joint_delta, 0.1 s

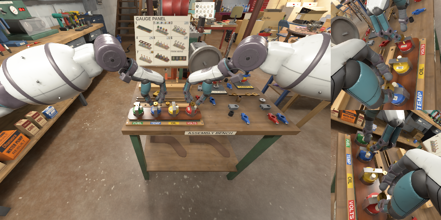R joints 127 59 -87 118 90 -53 3, 686 -129 116, 3 4 -100, 55 83 5, 19, tips 21 39 153, 34 77 154, 9 78 154. L joints 112 48 -69 118 79 -65 12, 686 47 114, 2 -4 -100, -55 83 -4, 18, tips 21 -39 153, 34 -77 154, 9 -77 154. Torso joints 275. Base. Head 0 43. Camera 261 0 449, 73 0 -68, 0 -100 0

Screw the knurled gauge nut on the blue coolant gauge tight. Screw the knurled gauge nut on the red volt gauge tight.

R494481506435675472221499t500500500i500499500m500500500 L509494487552351439753501t500500500i500500500m500500500 T499 B500500500
